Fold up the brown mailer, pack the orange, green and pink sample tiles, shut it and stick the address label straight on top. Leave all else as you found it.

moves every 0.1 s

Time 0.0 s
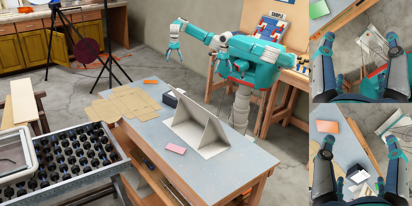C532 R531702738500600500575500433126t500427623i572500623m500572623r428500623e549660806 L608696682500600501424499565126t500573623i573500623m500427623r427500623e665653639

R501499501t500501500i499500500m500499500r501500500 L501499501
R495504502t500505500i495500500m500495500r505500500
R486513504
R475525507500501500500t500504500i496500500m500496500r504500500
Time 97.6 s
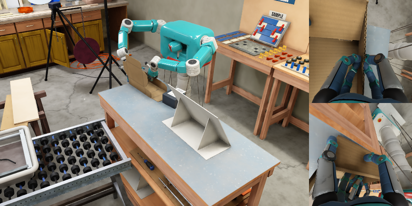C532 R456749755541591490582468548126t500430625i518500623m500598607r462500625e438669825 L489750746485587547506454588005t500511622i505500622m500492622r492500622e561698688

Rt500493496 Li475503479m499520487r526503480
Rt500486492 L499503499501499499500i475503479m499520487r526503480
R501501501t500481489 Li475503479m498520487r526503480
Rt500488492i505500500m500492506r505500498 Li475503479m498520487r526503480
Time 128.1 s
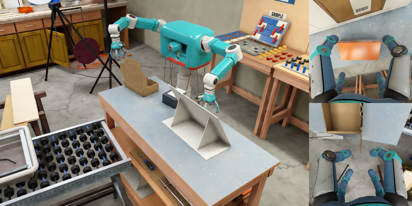C532 R427705744508599493400508504055t500466623i535500623m500534623r466500623e447657815 L581743628500600500410500543116t500565623i565500623m500435623r435500624e625669681

hold
hold
R500497501 L501497501
R499497501
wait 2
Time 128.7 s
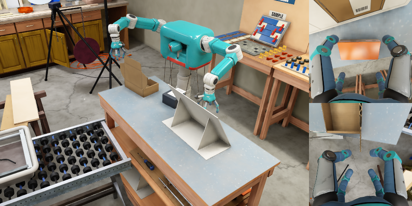C532 R426704744508599493400508504055t500466623i535500623m500534623r466500623e447656815 L581742628500600500410500543116t500565623i565500623m500435623r435500624e626669682

L499520500500499500500t500496500i497500500m500503500r502500500
L498539499500498500500t500488500i489500500m500511500r511500500
R501499500 L499537499t500488500i489500500m500511500
L500523500t500491500i489500500m500511500r511500500
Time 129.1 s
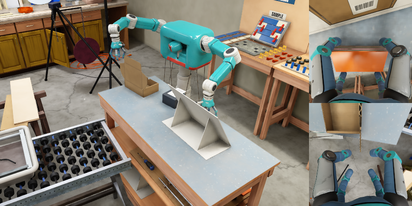C532 R426705744508599493400508504055t500466623i535500623m500534623r466500623e447657815 L581755627500600501409500541099t500555623i557500623m500443624r443500624e623674680

L501512501t500495500i496500500m500504500r504500500
L501507501t500499500i501500500m500499500r499500500
Lt500501501i490500500m500509500r509500500
L501505501t500491500i476500498m500524498r524500498
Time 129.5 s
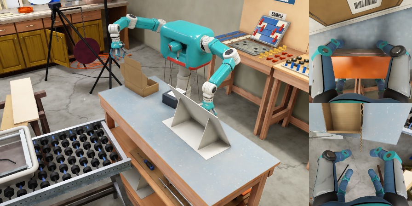C532 R426704744508599493400508504055t500466623i535500623m500534623r466500623e447656815 L581757627500600500409500541091t500552624i553500623m500447623r447500623e622676679

Lt500480498i462500492m500537492r537500492
Lt500479497i466500492m500534492r535500492
Lt500490499i478500496m500519496r516500497
L501502501t500485498i472500494m500526494r522500495
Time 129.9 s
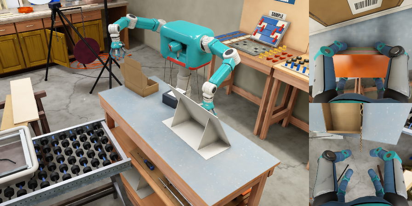C532 R426705744508599493400508504055t500466623i535500623m500534623r466500623e447656815 L580757627500600499409500541077t500548623i545500623m500457623r459500622e622676679

L501500501t500483498i469500493m500529493r525500494
L501499501i468500492m501529492r526500493
Lm501530492
Lt500483498m501530492r527500493
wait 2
L500493501m501529492
